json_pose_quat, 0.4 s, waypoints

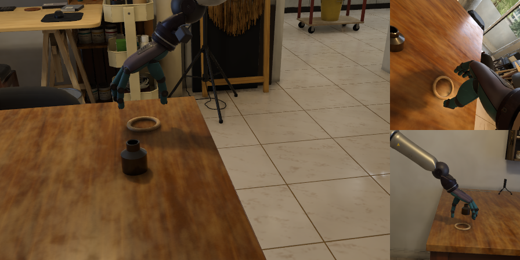R 689 276 863, 2 -1 -100, 68 73 1, 82, tips 15 -2 124, 21 95 126, 4 95 125, -12 95 122, -28 96 107. Camera 31 962 1227, 54 -73 -42, -81 -59 -2
{"arm": {"position": [0.689, 0.276, 0.863], "rotation": [0.011, 0.367, 0.930, 0.000], "gripper": 0.082, "thumb": [0.015, -0.002, 0.124], "index": [0.021, 0.095, 0.126], "middle": [0.004, 0.095, 0.125], "ring": [-0.012, 0.095, 0.122], "little": [-0.028, 0.096, 0.107]}}

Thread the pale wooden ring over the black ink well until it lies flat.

{"arm": {"position": [0.688, 0.277, 0.807], "index": [0.021, 0.096, 0.126], "little": [-0.028, 0.097, 0.107]}}
